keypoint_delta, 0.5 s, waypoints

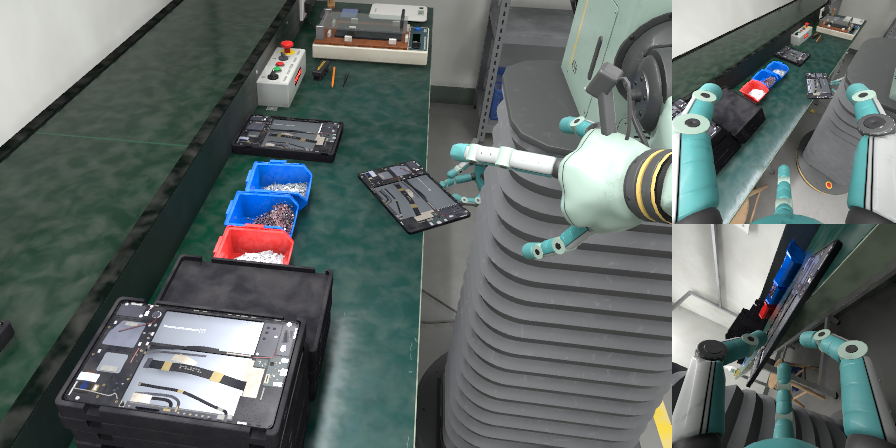R 278 765 1125, -91 0 -42, 0 100 0, 43, tips 0 -30 147, 25 15 146, -25 15 146. L 203 339 516, -39 47 79, 68 -43 59, 142, tips 0 82 147, 71 -41 147, -71 -41 147. Camera 762, 1 62 79, 100 -1 0

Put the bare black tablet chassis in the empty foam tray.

R475499488501511499501490500t500506500i496497501m505497501 L500500500
